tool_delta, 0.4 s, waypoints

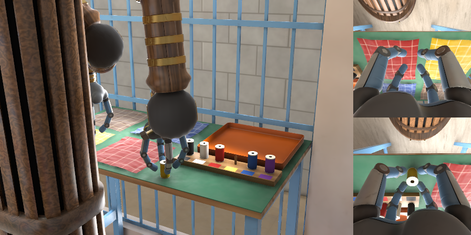R -51 593 1221, 0 100 0, -24 0 97, 47, tips 0 -33 179, 34 0 179, 0 34 179, -34 0 179. L -320 523 1387, 0 100 0, -97 0 -25, 47, tips 0 33 178, 33 0 179, 0 -33 179, -34 0 179. Base. Camera 618, -1 33 94, 100 2 0

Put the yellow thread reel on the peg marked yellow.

R500500500500500500485t500508500i492500500m500492500r508500500 L500500500500500500501t500500500i500500500m500500500r500500500 B500500500
